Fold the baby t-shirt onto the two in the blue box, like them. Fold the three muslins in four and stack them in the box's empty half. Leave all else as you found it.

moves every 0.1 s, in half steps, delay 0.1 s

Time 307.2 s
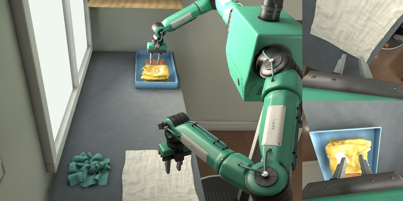C534 R512717674493600501402493480034e597621695 L529717456500600500593501536035e581649380

R459504437507452494500
R457506426507446494500
R457510415507440494500
R459512405508434492500
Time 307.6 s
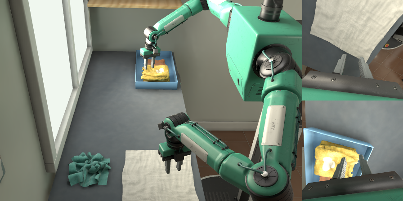C534 R503718661496600505415499447034e581621692 L529717456500600500593501536035e581649380

R460514392506430492500e400516458
R463518381506428492500e403524453
R471520373504424491500e402530444
R476522364503422493500e401528435
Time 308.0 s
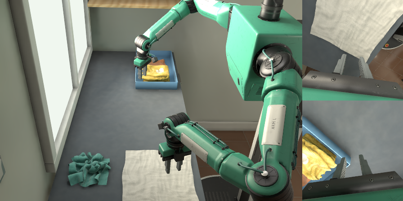C534 R494722638499600509453507412034e560624683 L529717456500600500593501536035e581649380

R485522355501422492500e406534428
R496520349501422492500e413540423
R506520346499422491500e420544417
R514520346499422493500e425542410
